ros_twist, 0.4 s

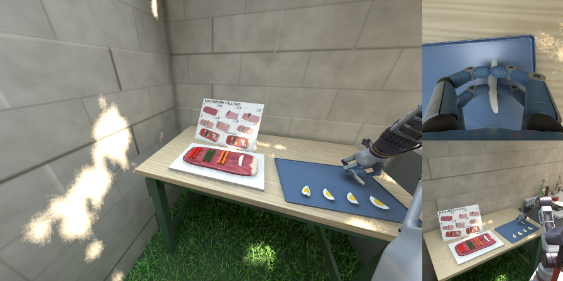R 813 -487 37, 36 -12 -92, -33 -94 0, 0, tips 18 -10 128, 18 5 127, -18 14 131, -18 -14 131. Base. Camera 333 186 460, 89 -4 -46, -4 -100 0

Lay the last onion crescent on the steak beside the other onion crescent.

twist: {linear: {x: -0.001, y: 0.001, z: 0.029}, angular: {x: 0.00, y: 0.00, z: 0.00}}
gripper: {position: 0.000}
thumb: {thumb_x: 0.000, thumb_y: 0.000, thumb_z: 0.000}
index: {index_x: 0.000, index_y: 0.000, index_z: 0.000}
middle: {middle_x: 0.000, middle_y: 0.000, middle_z: 0.000}
ring: {ring_x: 0.000, ring_y: 0.000, ring_z: 0.000}
cmd_vel: {linear: {x: 0.000, y: 0.000}, angular: {z: 0.000}}
